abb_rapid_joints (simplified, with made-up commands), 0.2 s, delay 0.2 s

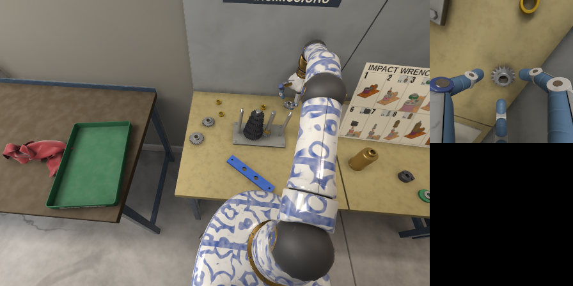R joints 9 70 -2 43 2 66 -10, 690 -107 735, 0 0 -100, 100 -1 0, 63, tips 0 -39 146, 34 20 146, -35 20 147. Torso joints 445. Base. Camera 7 159 1453, 50 6 -86, 12 -99 0
MoveAbsJ [8.8,70.4,-2.2,43.4,2.4,66.4,-10.0], v10, fine, tool0;
g_MoveTo 63.1;
Set_thumb [0.0,-39.5,146.5];
Set_index [34.1,19.7,146.4];
Set_middle [-34.6,19.8,146.6];
Set_torso [445.1];
Set_base [0.0,0.0,0.0];

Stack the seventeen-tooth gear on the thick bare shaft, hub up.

MoveAbsJ [8.6,74.6,-2.2,39.6,1.7,66.3,-11.4], v100, fine, tool0;
g_MoveTo 63.6;
Set_thumb [0.0,-39.3,146.4];
Set_index [34.4,20.2,146.1];
Set_middle [-35.0,20.0,146.3];
Set_base [-0.1,0.2,0.0];
